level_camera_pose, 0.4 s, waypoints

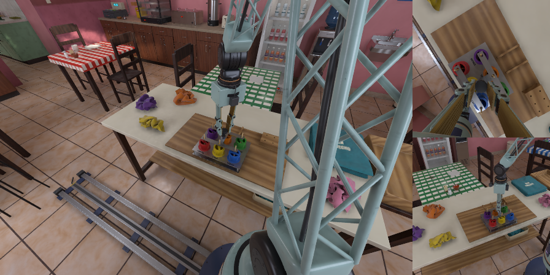R 89 520 592, 0 100 0, 91 0 41, 36. Base. Head -22 44. Camera 700, 0 70 71, 100 0 0
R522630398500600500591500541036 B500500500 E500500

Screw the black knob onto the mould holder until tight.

R522631398500600500592500540051 E501500
